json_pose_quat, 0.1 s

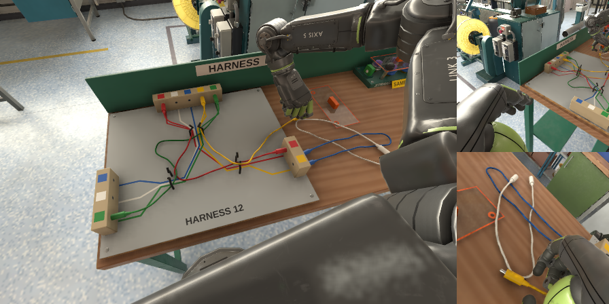R 418 -376 31, 3 -9 -100, -98 -22 -1, 14, tips 17 26 107, 18 68 108, 6 43 74, -10 40 66, -22 39 58. L 395 457 257, -34 -51 -79, -77 64 -8, 96, tips 15 12 123, 21 -106 124, 4 -106 125, -13 -107 122, -28 -104 102. Base. Head -23 57. Camera 88 -26 486, 51 -21 -84, -39 -92 0
{"right": {"position": [0.418, -0.376, 0.031], "rotation": [0.025, 0.780, -0.624, 0.038], "gripper": 0.014, "thumb": [0.017, 0.026, 0.107], "index": [0.018, 0.068, 0.108], "middle": [0.006, 0.043, 0.074], "ring": [-0.010, 0.040, 0.066], "little": [-0.022, 0.039, 0.058]}, "left": {"position": [0.395, 0.457, 0.257], "rotation": [0.273, 0.391, -0.863, 0.170], "gripper": 0.096, "thumb": [0.015, 0.012, 0.123], "index": [0.021, -0.106, 0.124], "middle": [0.004, -0.106, 0.125], "ring": [-0.013, -0.107, 0.122], "little": [-0.028, -0.104, 0.102]}, "base": [0.000, 0.000, 0.000], "head": [-0.398, 0.989]}

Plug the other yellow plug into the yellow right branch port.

{"right": {"position": [0.418, -0.375, 0.030], "rotation": [0.024, 0.778, -0.627, 0.035], "gripper": 0.013, "thumb": [0.017, 0.027, 0.106], "index": [0.018, 0.067, 0.108], "middle": [0.006, 0.043, 0.075], "ring": [-0.010, 0.041, 0.066], "little": [-0.022, 0.039, 0.059]}, "head": [-0.397, 0.988]}
